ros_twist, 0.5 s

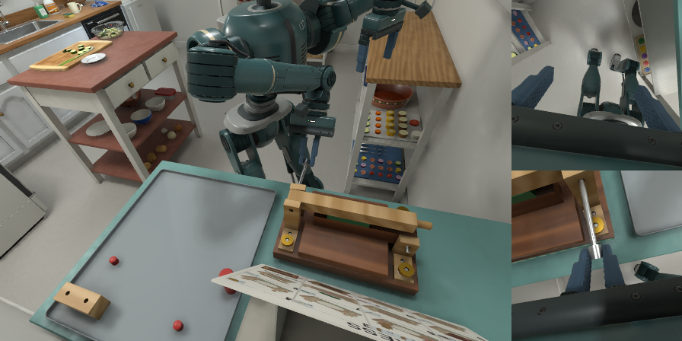R 373 -145 133, 28 -42 -86, -83 -55 0, 17. L 313 163 286, 0 0 -100, 0 -100 0, 110. Base. Camera 729 -515 613, -61 36 -70, 58 81 -10

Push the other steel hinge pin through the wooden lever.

right_twist: {linear: {x: 0.015, y: -0.020, z: 0.001}, angular: {x: 0.00, y: 0.00, z: 0.00}}
right_gripper: {position: 0.000}
left_twist: {linear: {x: 0.000, y: 0.000, z: 0.000}, angular: {x: 0.00, y: 0.00, z: 0.00}}
left_gripper: {position: 0.110}
cmd_vel: {linear: {x: 0.000, y: 0.000}, angular: {z: 0.000}}
